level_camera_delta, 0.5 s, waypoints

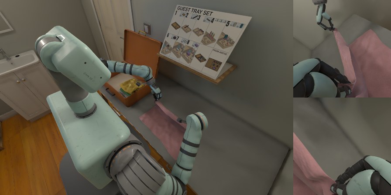R 224 686 387, -7 99 -8, 69 10 72, 0, tips 19 38 103, 18 47 107, 3 39 103. L 18 686 646, -3 100 -6, -79 2 62, 0, tips 15 -41 103, 20 -50 107, 3 -44 105. Base. Camera 836, -5 72 69, 100 7 0

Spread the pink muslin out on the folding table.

R552497544500500499500t500533478i497470483m502492495 L553497544505500495500t502475484i496527486m501510494 B500500500
